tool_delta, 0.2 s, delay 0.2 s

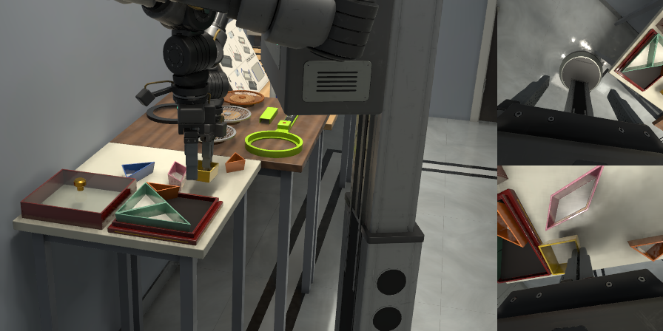R -91 753 1788, -3 99 -10, 32 11 94, 2. L -96 536 1282, 0 100 0, -10 0 99, 110. Camera 821, 1 39 92, 100 -2 0

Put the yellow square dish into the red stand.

R502388491500506563498 L500499500
